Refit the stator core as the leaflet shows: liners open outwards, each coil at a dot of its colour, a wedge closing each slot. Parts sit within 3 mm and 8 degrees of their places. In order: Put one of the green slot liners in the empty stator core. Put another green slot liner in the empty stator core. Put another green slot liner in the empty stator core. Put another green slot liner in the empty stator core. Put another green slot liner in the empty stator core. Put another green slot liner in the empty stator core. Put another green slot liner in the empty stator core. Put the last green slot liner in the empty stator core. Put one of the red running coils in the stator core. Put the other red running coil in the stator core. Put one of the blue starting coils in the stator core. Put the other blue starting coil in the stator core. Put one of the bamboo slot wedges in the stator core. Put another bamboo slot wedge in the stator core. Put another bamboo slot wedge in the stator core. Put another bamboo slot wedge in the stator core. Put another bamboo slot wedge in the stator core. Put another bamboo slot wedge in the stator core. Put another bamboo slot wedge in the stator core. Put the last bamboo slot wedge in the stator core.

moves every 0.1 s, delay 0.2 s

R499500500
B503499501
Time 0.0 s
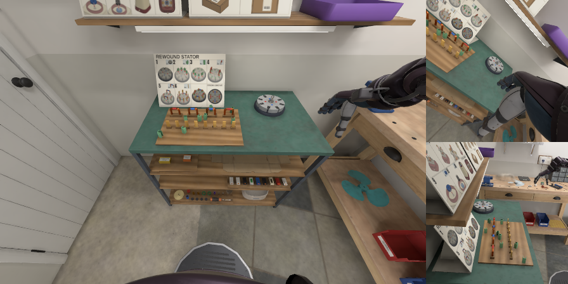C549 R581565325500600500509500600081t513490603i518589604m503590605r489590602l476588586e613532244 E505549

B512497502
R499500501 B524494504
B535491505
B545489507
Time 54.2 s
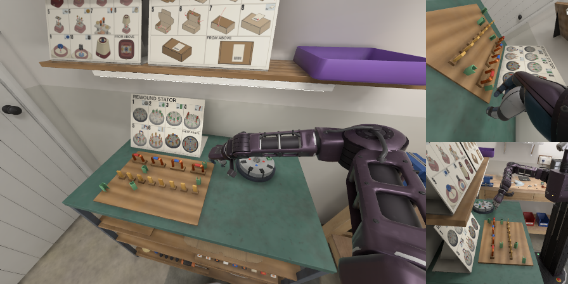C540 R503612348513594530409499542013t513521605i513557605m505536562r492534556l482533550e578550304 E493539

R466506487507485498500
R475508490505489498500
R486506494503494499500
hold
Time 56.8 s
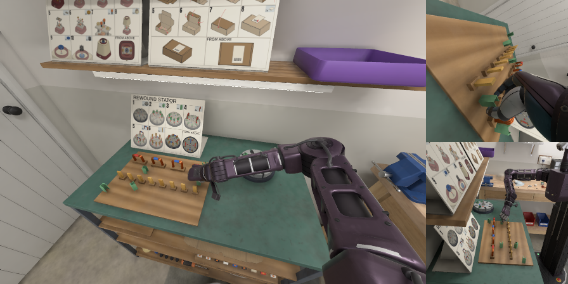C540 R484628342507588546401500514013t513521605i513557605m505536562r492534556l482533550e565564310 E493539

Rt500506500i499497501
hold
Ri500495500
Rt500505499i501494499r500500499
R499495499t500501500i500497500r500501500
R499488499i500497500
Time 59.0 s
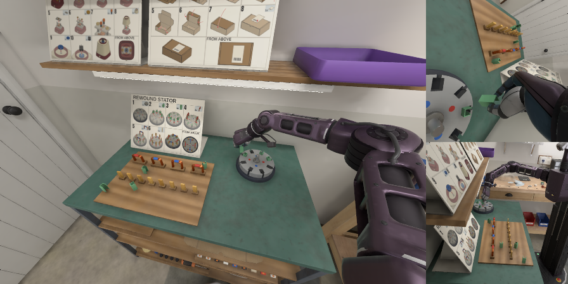C540 R534607374515587548403521492005t513526605i513552605m505536562r492533556l482533550e582549301 E493539

R527520517t500507498m500500497r500500497l501500498e491516506
R513522508501498497500
R503517502m500500497r500500498l501500498
Rm500500497r500500498l500500498
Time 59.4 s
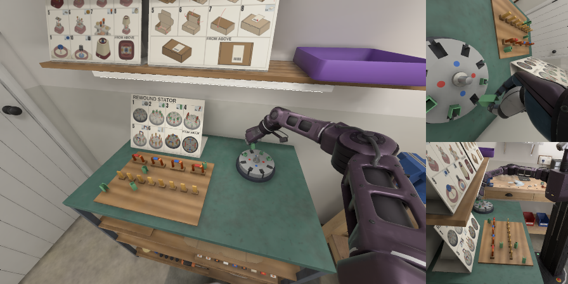C540 R548613382517585549405527487005t513527604i513552605m505537560r492534554l482533548e579554303 E493539

hold
R499499498
Rt501505499m500500498r500501498l500501499
hold
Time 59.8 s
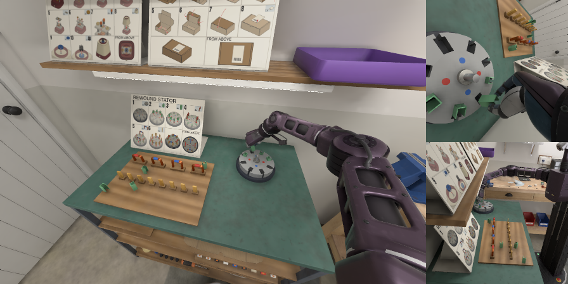C540 R549616383518585550405528486005t512527604i513552606m505537557r492533552l482533546e577557304 E493539

hold
hold
Ri500496499m500500501
Rt500505499
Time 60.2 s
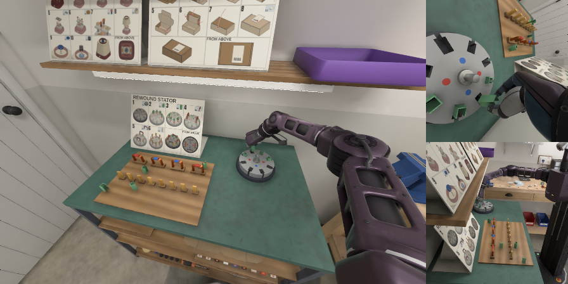C540 R549616383518585550405528486005t513526605i513552605m505537555r492534550l482534545e578557304 E493539

R498498499t500504499
Ri500497499m500500501r500500501l500500501
Rt500503499m500500502
Rt500502499i500498499r500500502l500500502
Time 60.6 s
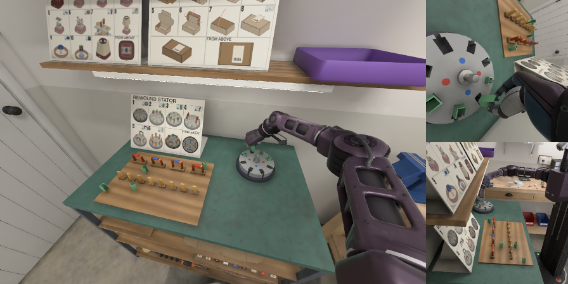C540 R548616383518585550405528486005t513527605i513552606m505537556r492534550l482534545e578557304 E493539

Rt500504499i501496499
R499502499500501500500t500506498i501494498r499500500l501500500
R499506501499502501500m500500499r500500499
R498508501498502501500t501506499i501494498m500500498r500501498l500500498
R498507500
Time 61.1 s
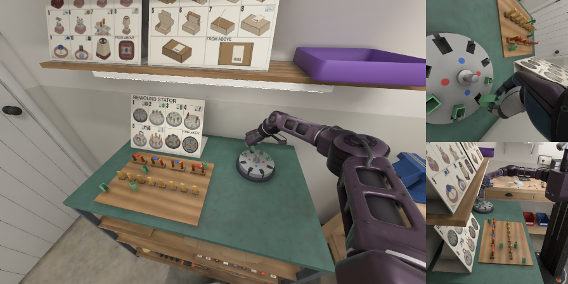C540 R548616383518585550405528487005t512527604i513553605m505537558r492534552l482534547e577557304 E493539

R497505499
R496501499
R496500498500500502500
R499499499499500506500
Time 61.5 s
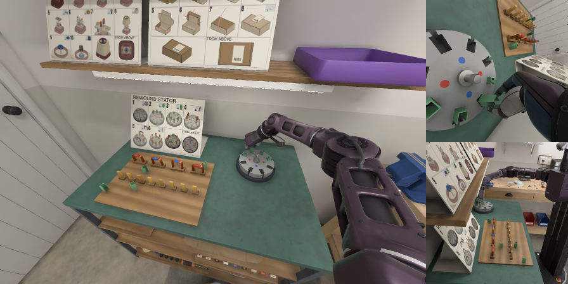C540 R548619383518586548404527488005t513527605i513552605m505537556r492535550l482534545e576559305 E493539

R503500499499500509500
R504502500499500511500
R504504499499500511500
R503505499499500510500
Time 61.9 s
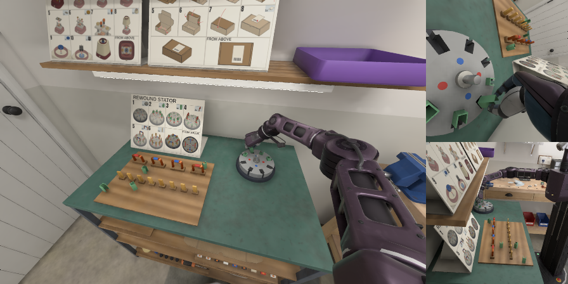C540 R548620383512587547403520488005t512527605i513552605m505537556r492535550l482534545e576561305 E493539

R503506498499500509500
R503508498499500508500
R503508498499500506500
R501506498
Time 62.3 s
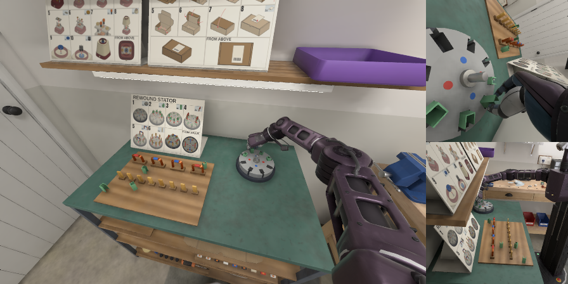C540 R549622383499589546401505487005t512526605i513552605m505537556r492535550l482534545e575566304 E493539

R499503498
R499501499
hold
hold
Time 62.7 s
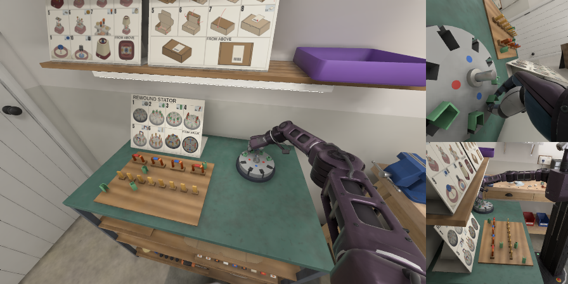C540 R550625383494589545401500487005t513526605i513552605m505537556r492535550l482534545e574569305 E493539

Rt501505498i500496499
Rt500502500i500499500
Rt500499500i500501500
Rt500497500i500503500
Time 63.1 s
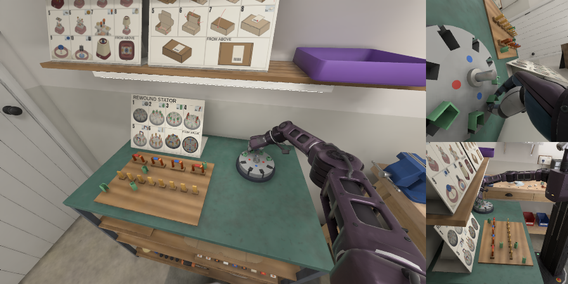C540 R550625383494589545401500487005t513526605i513552605m505537556r492535550l482534545e574570305 E493539

Rt500496500i500504500
hold
hold
Rt501498500i500502500
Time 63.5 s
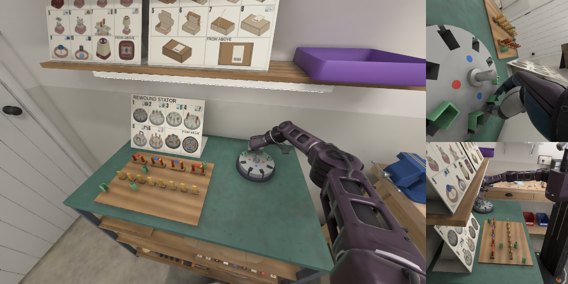C540 R550625383494589545401500487009t512524605i513555605m505537556r492535550l482534545e574570305 E493539

R499498498t501498500
R499492498
R499484498t501498500i500499500
R495474496499498500500t500499500i500499500m500500503r500499502l500500501
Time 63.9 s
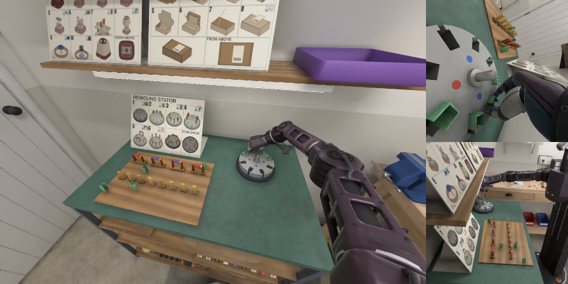C540 R550625383494589545401500487013t512522605i513557605m505537556r492535550l482534545e574569305 E493539

R489469492498496500500m500500505r500498503l500500502e508480497
R476473483497491500500t500501500m500500502l500500503e508480498
R464483473495487499500i500501500m500500502r500499502
R456492468494485498500m500500502r500500502
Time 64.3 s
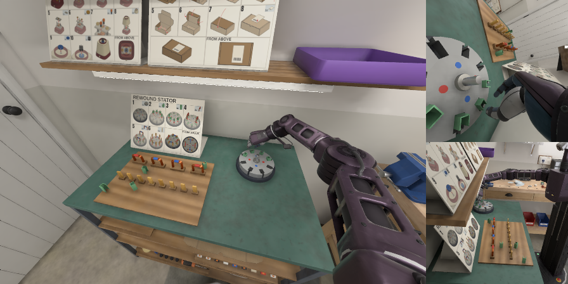C540 R548616382493590544401500485014t513520605i513557605m505536559r492534552l482534546e577564304 E493539

R455498467493484498500l500500501
R455499468493484498500i499500500m500500502r500501502l501499502e490495507
R454499468494483498500e487493508
R454500468494484497500
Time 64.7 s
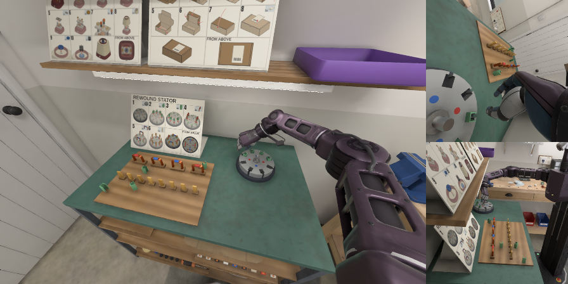C540 R532612370488593535406500466013t513521605i513558605m505536561r492533554l482534549e578560304 E493539

R454500467494484497500
R454499468494484497500
R454500467494484496500
R454500468495484496500e471496512
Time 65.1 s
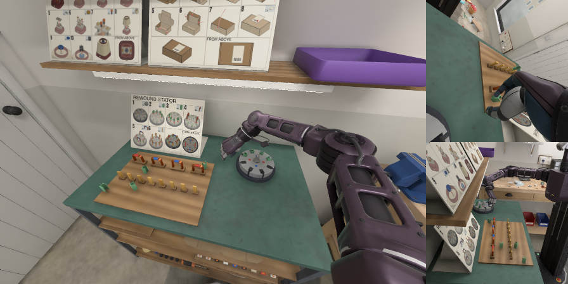C540 R514612357485596524416500445013t513521605i512558605m506536562r492534556l482533550e572558307 E493539

R454500468495484495500e467495511
R454500468495484495500e463497510
R455500468496484495500e461499509
R454500467496484495500e456500507
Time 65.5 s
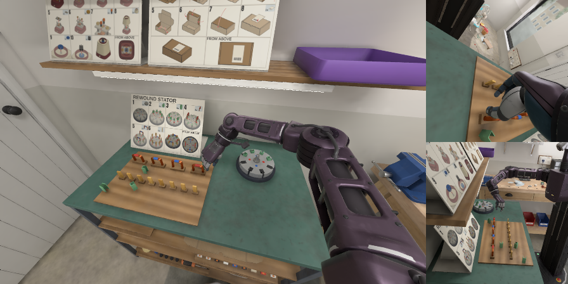C540 R495612344487598513431500428013t513521605i512558605m506536562r492534556l482533550e560556311 E493539

R454500467496484495500e454501505
R454499467497484495500e451500502
R455500468497484494500e448500498
R459500471498486494500e450500495
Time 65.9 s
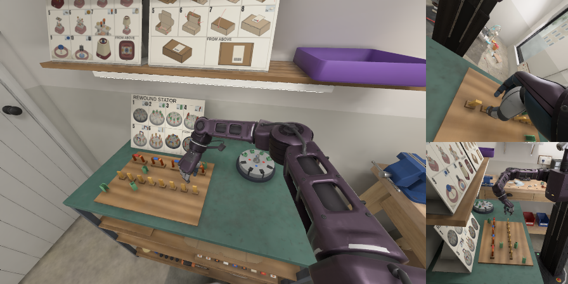C540 R477613331492600504449500414013t513521605i512558605m506536562r492534556l482533550e543556314 E493539

R466500476499488496500
R479499486499493498500
hold
hold
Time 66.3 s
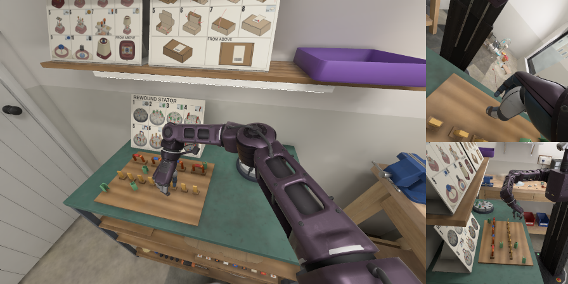C540 R461613319499600501467500405013t513521605i512558605m506536562r492534556l482533550e524556313 E493539

R501500499e501495499
hold
hold
hold
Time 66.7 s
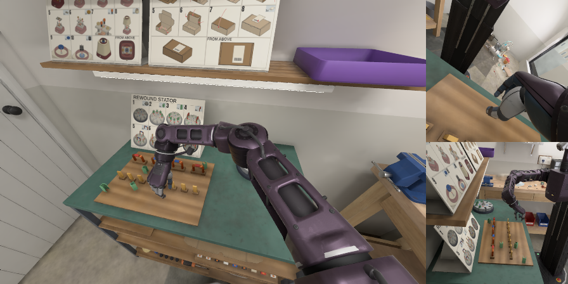C540 R459613318500600500469500405013t513521605i512558605m506536562r492534556l482533550e520555312 E493539

hold
hold
R500500499
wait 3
B501503500
B504510500
B507521500
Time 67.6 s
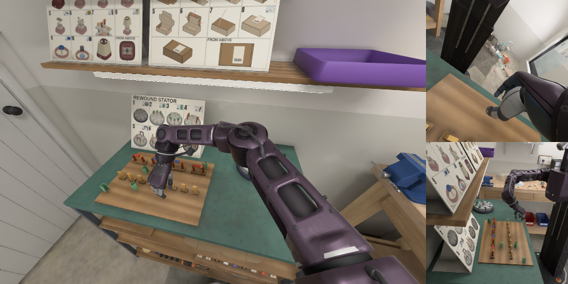C540 R459613318500600500469500405013t513521605i512558605m506536562r492534556l482533550e520555312 E493539

B511532500
B515541500
B518549500
B519555499
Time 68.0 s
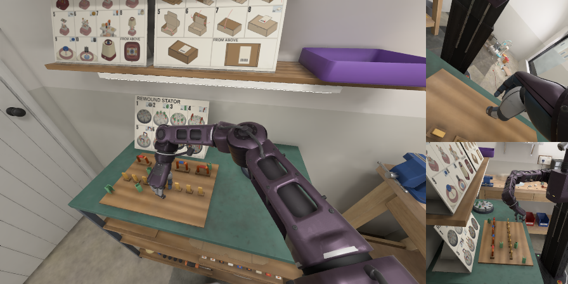C540 R458613318499600500469500405013t513521605i512558605m506536562r492534556l482533550e518555313 E493539

B520559499
B521560500
B522561500
R499500499 B520557500
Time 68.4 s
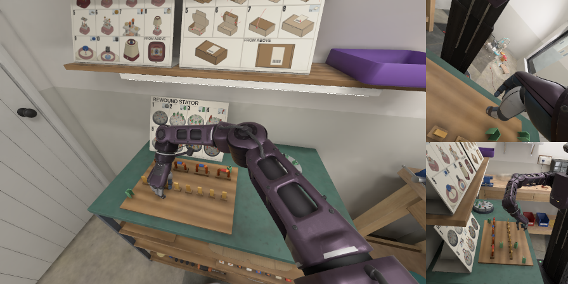C540 R459613318500600500469500405013t513521605i512558605m506536562r492534556l482533550e520555312 E493539

B519553500
B517547500
B514539500
B510530500
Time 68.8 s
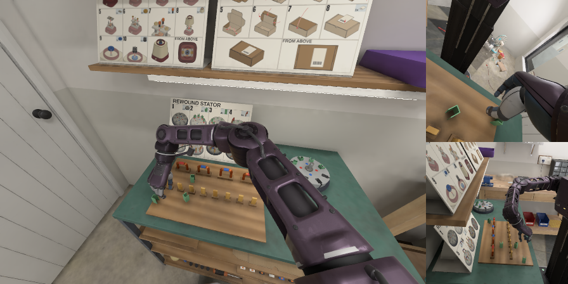C540 R459613318500600500469500405013t513521605i512558605m506536562r492534556l482533550e521555312 E493539

B506519500
hold
hold
hold
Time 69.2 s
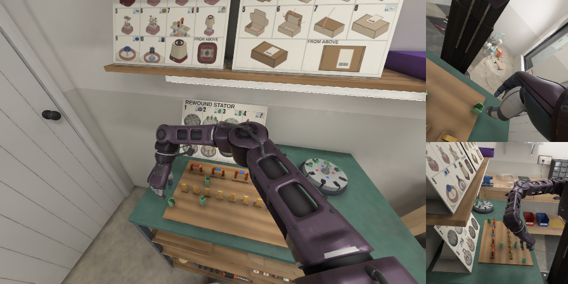C540 R460613318500600500469500405013t513521605i512558605m506536562r492534556l482533550e522555312 E493539

hold
hold
hold
hold
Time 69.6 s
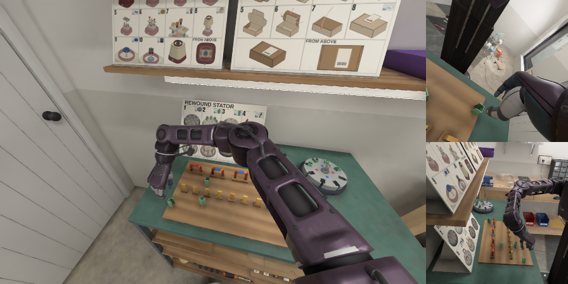C540 R459613318500600500469500405013t513521605i512558605m506536562r492534556l482533550e520555313 E493539

hold
hold
hold
hold
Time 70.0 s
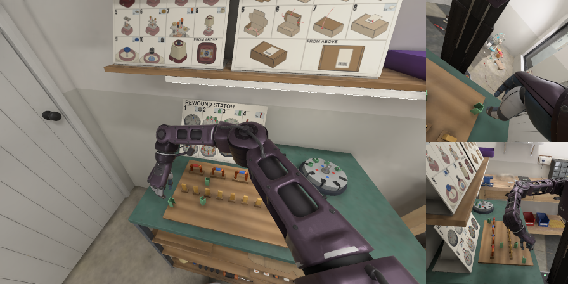C540 R459613318500600500469500405013t513521605i512558605m506536562r492534556l482533550e520555312 E493539

R501512499
R501524498500499500500
R501530498e498526499
R500528498501499500500e500527498
R501522499
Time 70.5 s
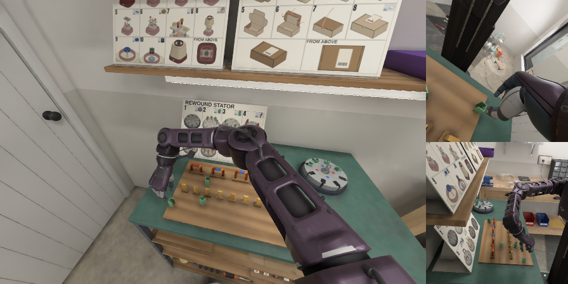C540 R459618318500600500470500405013t513521605i512558605m506536562r492534556l482533550e520558312 E493539

R500515499
R500508499
hold
hold
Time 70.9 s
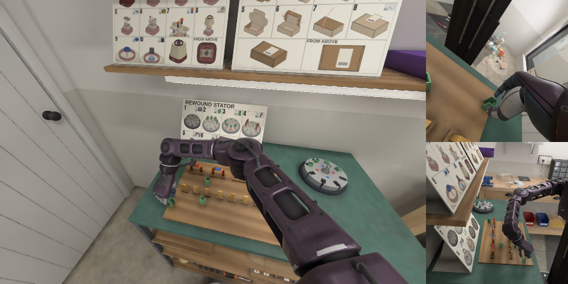C540 R460627318500600500471500404013t513521605i512558605m506536562r492534556l482533550e520566312 E493539

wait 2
Rt499505500i500496500
hold
Rt500505500i501496500
Rt500501500i500499500
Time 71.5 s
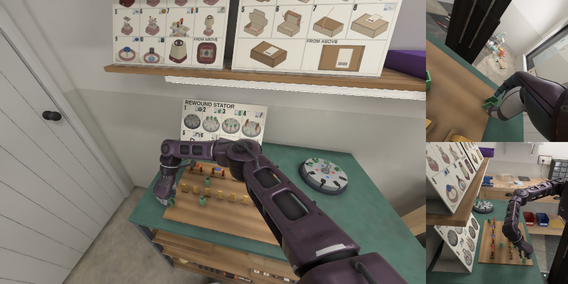C540 R460628318500600500471500404012t513522605i512557605m506536562r492534556l482533550e520567312 E493539

Rt501506499i501495499m500500499r500500498l500500499
Rt501506498i501494498m500500497l500500498
R499495499r500500497
R499488499m500500497l500500498
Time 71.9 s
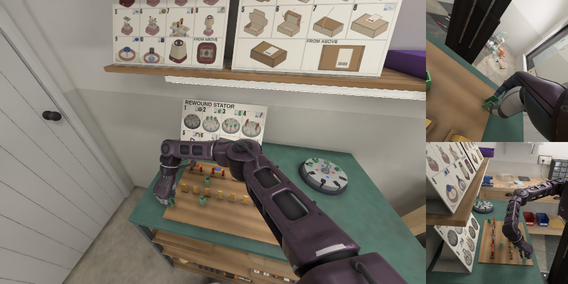C540 R460628318500600500471500404006t512526605i513554605m506536562r492534555l482533550e520567312 E493539

R500478499t500505499i500495499m500500497r500500498l500500498e502484503
R500467499r500500498e503472503
R510465500500503500500m500500498r500500498l500501498
R527469503501510499500
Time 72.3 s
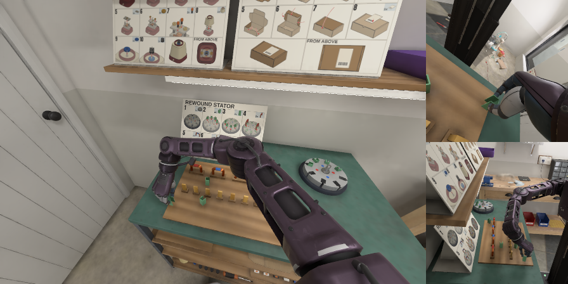C540 R460623318500600500471500404005t513527604i513553605m506536558r492534552l482533547e520564312 E493539

R544479505502515499500e555473506
R553488507502518499500m500501499r500501499e562478502
R556495507502520499500e565484496
R555498507502520498500e562489491
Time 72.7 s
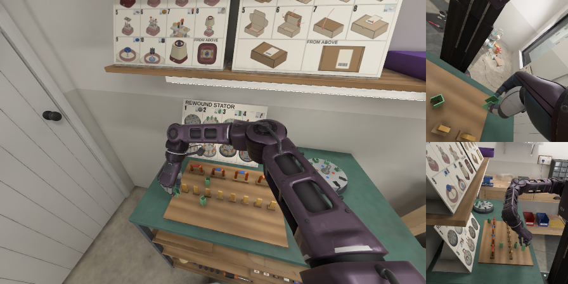C540 R469612319501600502460502409005t512527604i513553605m506536556r492534550l482534546e534552314 E493539

R554498506502519498500e558490487
R554497506501519498500e555492483
R554498507501520497500e552492479
R554498507502520497500e549494476
